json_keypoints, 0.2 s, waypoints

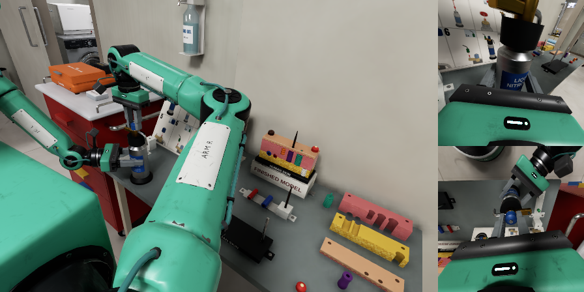R 534 218 226, 0 0 -100, -1 100 0, 25. L 538 216 96, 66 -75 -8, -75 -66 0, 60. Base. Camera 49 -330 591, 76 37 -53, 47 -88 7
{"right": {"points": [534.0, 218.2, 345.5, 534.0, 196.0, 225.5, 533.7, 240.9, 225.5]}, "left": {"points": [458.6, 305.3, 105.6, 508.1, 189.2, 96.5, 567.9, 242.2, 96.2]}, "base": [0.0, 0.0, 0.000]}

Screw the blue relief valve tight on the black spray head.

{"right": {"points": [535.9, 217.3, 344.4, 531.3, 208.4, 224.4, 540.1, 226.4, 224.4]}, "left": {"points": [458.5, 305.5, 105.2, 511.5, 192.6, 95.8, 564.4, 239.6, 95.5]}, "base": [0.0, -0.1, 0.000]}
